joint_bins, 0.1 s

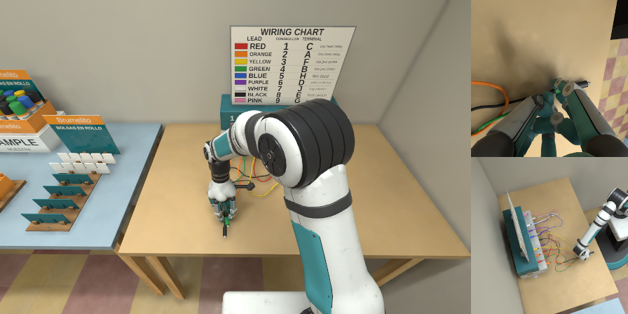R joints -28 29 108 5 61 -96, 436 226 856, -30 -7 -95, -50 86 10, 22, tips 0 24 107, 19 -8 152, 12 17 152, 5 -11 124, 24 9 78. Torso joints 608. Base. Head 0 45. Camera 23 188 1557, 71 0 -71, 0 -100 0

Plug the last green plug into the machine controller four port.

128 127 128 128 129 128 42 128 128 128 127 129 129 128 128 128 128 128 128 128 128 128 128 128 128 128 128 128
